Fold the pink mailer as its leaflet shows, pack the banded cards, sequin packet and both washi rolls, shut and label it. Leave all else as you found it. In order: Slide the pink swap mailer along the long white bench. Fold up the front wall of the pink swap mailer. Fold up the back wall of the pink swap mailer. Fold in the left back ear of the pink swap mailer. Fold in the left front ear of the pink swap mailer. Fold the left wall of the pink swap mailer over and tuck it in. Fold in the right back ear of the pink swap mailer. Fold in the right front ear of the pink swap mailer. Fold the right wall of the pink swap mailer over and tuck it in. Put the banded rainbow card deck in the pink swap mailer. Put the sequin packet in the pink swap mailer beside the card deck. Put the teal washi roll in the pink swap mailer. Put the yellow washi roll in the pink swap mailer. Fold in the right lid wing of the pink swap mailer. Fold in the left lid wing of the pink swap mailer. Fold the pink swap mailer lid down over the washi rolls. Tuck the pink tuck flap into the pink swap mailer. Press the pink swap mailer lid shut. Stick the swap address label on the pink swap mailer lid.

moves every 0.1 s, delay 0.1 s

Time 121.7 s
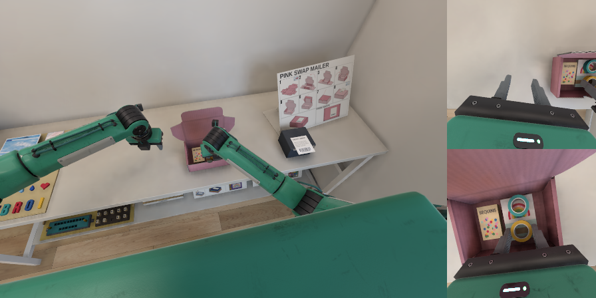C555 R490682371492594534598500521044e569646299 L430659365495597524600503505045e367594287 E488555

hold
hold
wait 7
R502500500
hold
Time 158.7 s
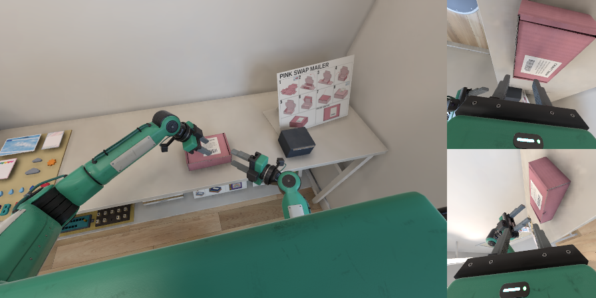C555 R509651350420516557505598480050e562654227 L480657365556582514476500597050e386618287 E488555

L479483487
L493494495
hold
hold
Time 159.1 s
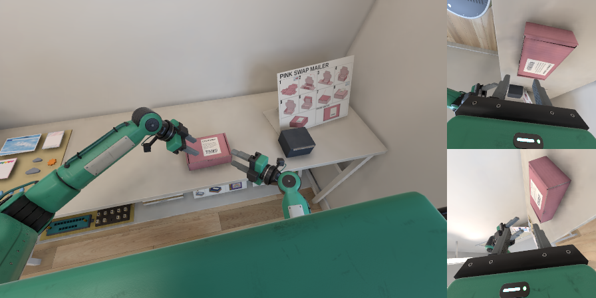C555 R509651350420516557505598480050e562654227 L473651361556582514476500597050e382617284 E488555

hold
hold
R500499498
hold
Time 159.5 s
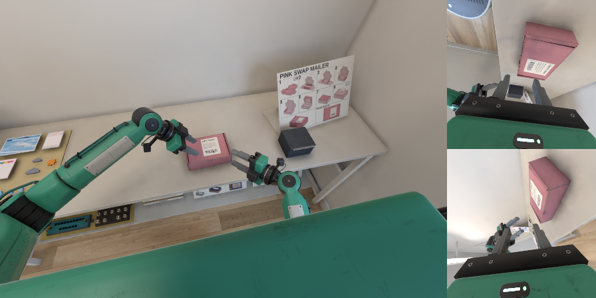C555 R509651350420516557505598480050e562654227 L473652361556582514476500597050e382617284 E488555

hold
hold
hold
hold
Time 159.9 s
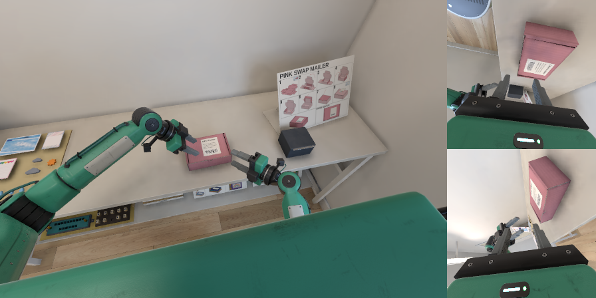C555 R509651350420516557505598480050e562654227 L473652361556582514476500597050e382617284 E488555

hold
hold
hold
hold
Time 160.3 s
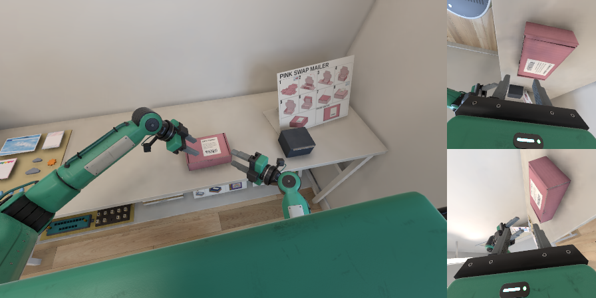C555 R509651350420516557505598480050e562654227 L473652361556582514476500597050e382617284 E488555

done
